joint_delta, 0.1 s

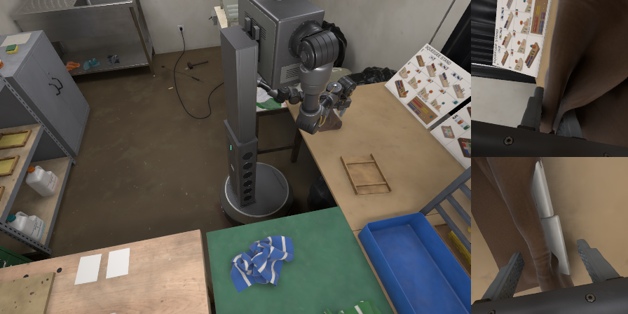R joints 6 -3 -29 95 23 -100 -66, 423 -86 886, 2 8 -100, 96 -29 -1, 75. L joints -9 3 -37 81 21 7 -87, 464 50 889, 94 -28 -18, -17 6 -98, 18. Torso joints 945. Base. Camera -466 -911 1864, 21 60 -77, 93 -37 -4

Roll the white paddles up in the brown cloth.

R501507508517498484495507 L498503502560494362482495 B500500500
